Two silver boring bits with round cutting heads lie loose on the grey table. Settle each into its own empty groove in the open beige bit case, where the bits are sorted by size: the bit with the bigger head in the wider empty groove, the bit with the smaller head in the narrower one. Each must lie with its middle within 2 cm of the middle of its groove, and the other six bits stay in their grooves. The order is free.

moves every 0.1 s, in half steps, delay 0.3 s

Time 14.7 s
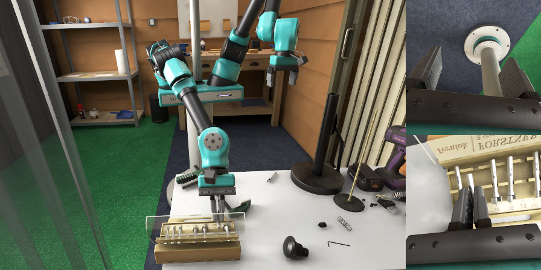C525 R504610359501578438400500498006 L578551478500600500401500484084

R499514488
R499512490
R501510494
R500506496
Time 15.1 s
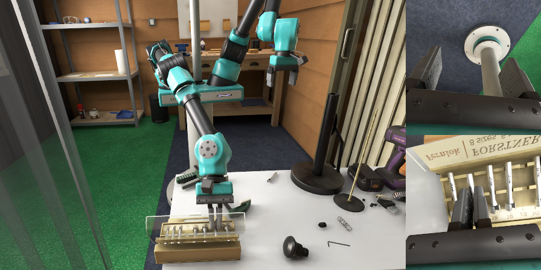C525 R503614356501579439400500499006 L578551478500600500401500484084

R502502498
hold
hold
hold
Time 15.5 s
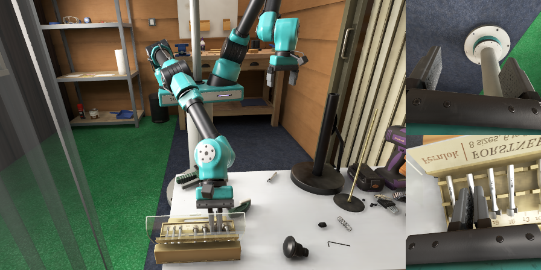C525 R503616355501579439400500499006 L578551478500600500401500484084

R500502500500500500516
hold
hold
hold
R500492502
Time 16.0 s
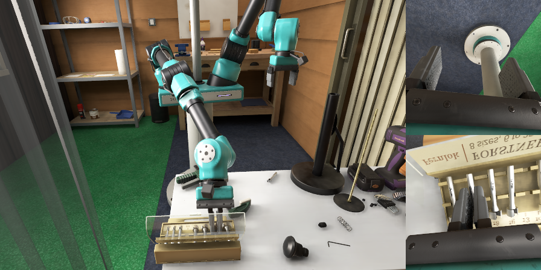C525 R503616354501579438400500499009 L578551478500600500401500484084

R500478506
R507460517500496502500
R523446538504488506500
R539448553509474513500
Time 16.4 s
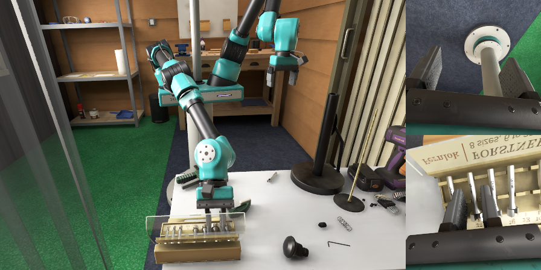C525 R503615355501579439400500499022 L578551478500600500401500484084

R547470556516458523500
R547490556520448526500
R546498552520444524500
R540500545518446521500
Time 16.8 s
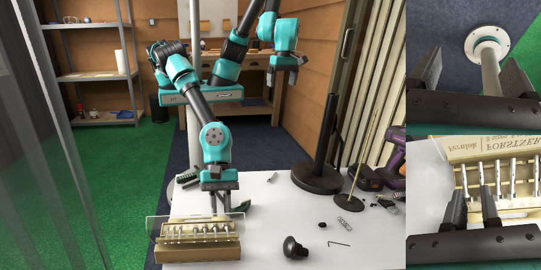C525 R508605362502581441401495489022 L578551478500600500401500484084

R540504543518446521500
R540502543518444519500
R542502545517442515500
R542500547517438513500
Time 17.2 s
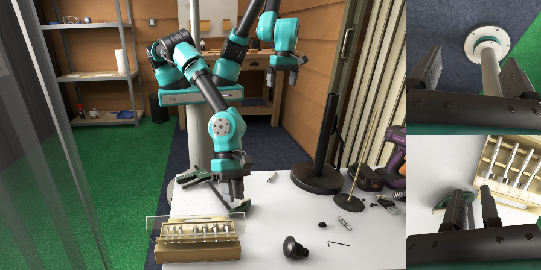C525 R517604372508588454415482451022 L578551478500600500401500484084

R544502551519434512500
R546500552519430510500
R549500554516424505500
R551500558516420501500
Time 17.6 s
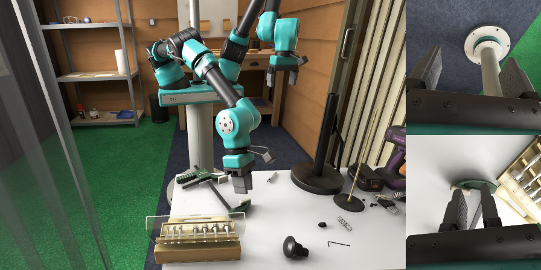C525 R526605382514594470446481418022 L578551478500600500401500484084

R553500560516416499500
R555500562514414495500
R557502563511416489500
R560504565511418485500
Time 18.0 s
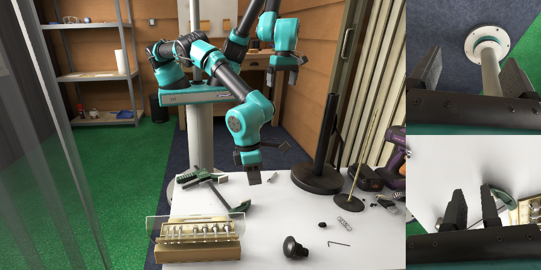C525 R536605394520598491499491400022 L578551478500600500401500484084

R555516562507436485500
R551530556505458490500
R533534535502480496500
R515532517500494498500
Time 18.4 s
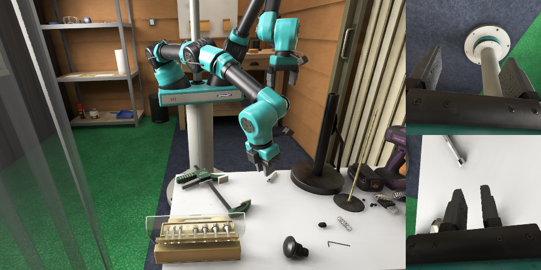C525 R551605409525595516562496422022 L578551478500600500401500484084

R500518502
R498508500502500500500
hold
hold
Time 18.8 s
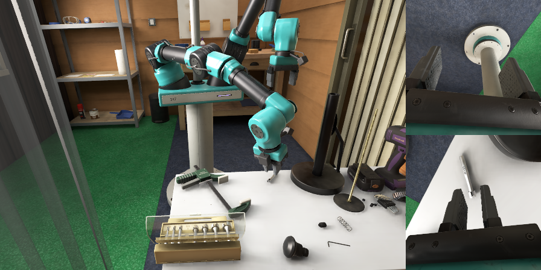C525 R557611415526594520572494431022 L578551478500600500401500484084

hold
hold
R507512511500502500503
R514522521
R514526523500502500500
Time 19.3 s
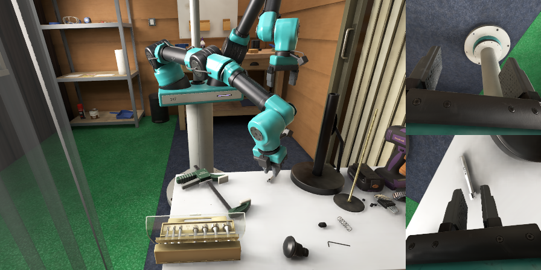C525 R556612415526594521572495431022 L578551478500600500401500484084

R509524515
R505524510
R502520504
R500514500
